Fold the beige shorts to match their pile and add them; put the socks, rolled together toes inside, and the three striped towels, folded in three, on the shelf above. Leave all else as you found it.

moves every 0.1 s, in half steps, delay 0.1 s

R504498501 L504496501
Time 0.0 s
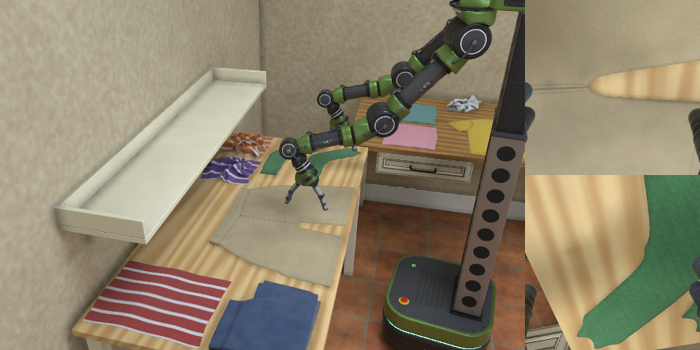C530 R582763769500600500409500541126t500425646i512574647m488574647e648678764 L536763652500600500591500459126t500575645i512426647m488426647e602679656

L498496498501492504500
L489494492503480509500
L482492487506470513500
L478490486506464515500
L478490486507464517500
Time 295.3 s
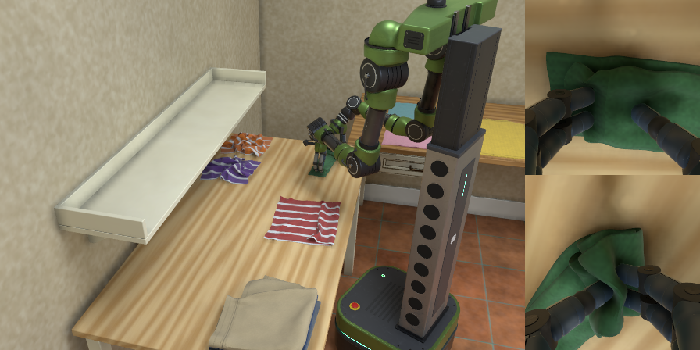C530 R581779790487599496595514530001t500493642i512510645m488511645e664727735 L561783755499600498538503592031t500525645i512477647m488477647e590726662

L489502480500490500500t500499500
L489500478500490500500
L489500478500488502500
L493500483500490502500
L496502489
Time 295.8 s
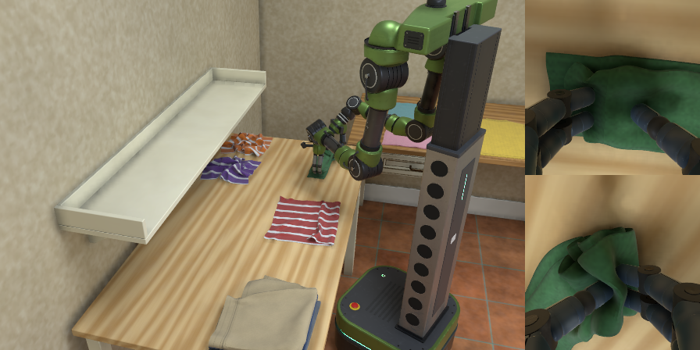C530 R581779790487599496595514530001t500493642i512510645m488511645e664727735 L558783751499600498529503596030t500524645i512477647m488477647e591726657

hold
Lt500499501
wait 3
Lm500499500
R498502500502500498500
R496508499505500493500 Lt500500499
R494512497506500487500t500514493i500486494m500485494
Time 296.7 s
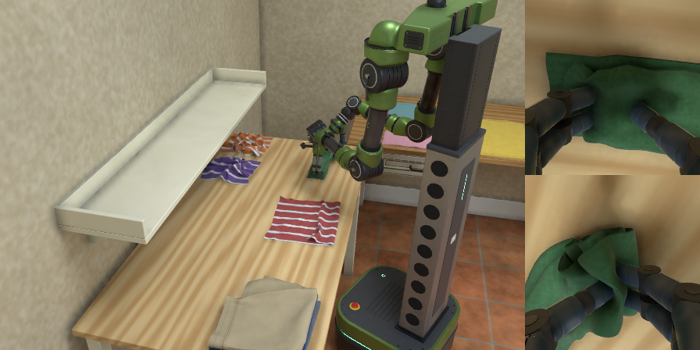C530 R581779790487599496595513530001t500493642i512510645m488511645e664727735 L558783750499600498528502596030t500524646i512477647m488477647e591726657

R492510497507500483500t500505498i500494497m500493497
R492508497505500481500t500493503i500504500m500503500
R496504497505500483500t500489504i500507501m500506501
R498502498504502486500t500488504i500507501m500506501
R500500498503502492500t500491502m500505501
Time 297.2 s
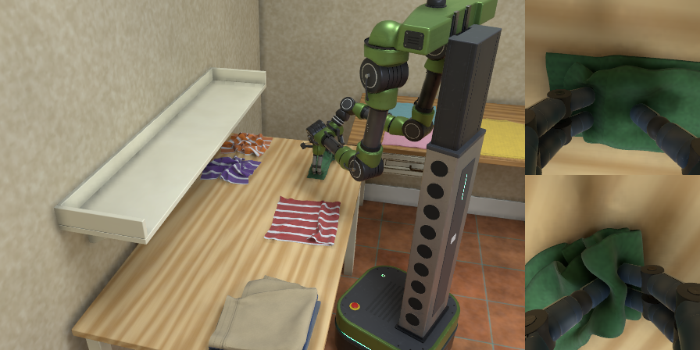C530 R579781790501600500595499530013t500485645i512515646m488515646e660726737 L558783750499600498528503596030t500524645i512477647m488477647e591726657

Rt500494501i500502500m500502500
hold
Lt500501501
hold
Rt500504499i500498500m500498500
Rt500508497i500496499m500496499
R500502498t500509497i500495499m500495499
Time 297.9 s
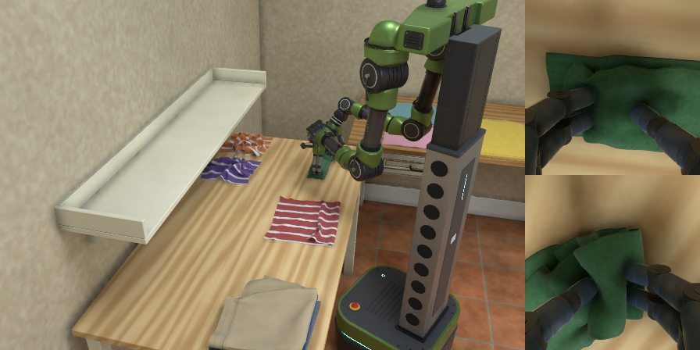C530 R579781790503600501596497529020t500480646i512517646m488517646e660726738 L558783750499600498528502596030t500524646i512477647m488477647e591726657

Rt500506498
R500502498t500501500i500499500m500498500
Li500499501
R502502500t500499501m500500501
R504500501t500499501i500501500m500501500
R504496501t500497501i500503501m500503500 Li500499500
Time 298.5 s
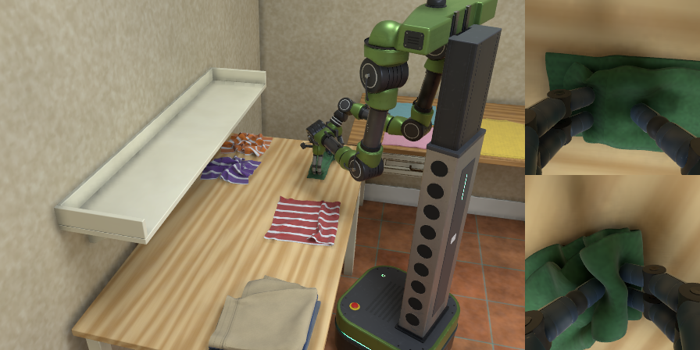C530 R579782790503600501596497529012t500485644i512514646m488514646e660726738 L558783750499600498528502596030t500524646i512477647m488477647e591726657

R506496499t500493501i500507501m500507500
R506496499t500496501i500504501m500504501
R508498499t500491500i500508500m500508500
R508498501t500495500i500503500m500503500 Lt500501500
R508498501t500492500i500507500m500507500
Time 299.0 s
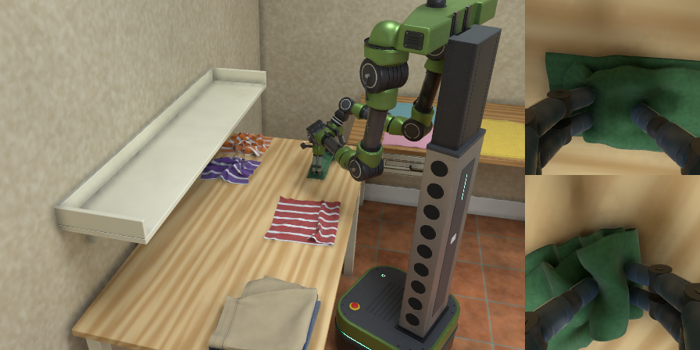C530 R581781790503600501596497529028t500477645i512521647m488521647e661727737 L558783750499600498528502596030t500524646i512477647m488477647e591726657

R506498501t500498500i500503500m500503500
R506498501t500495500i500506500m500506500
R506500501t500498500i500503500m500503500
R508500501t500495500i500506500m500506500
R508500501t500498500i500503500m500502500 Li500500499
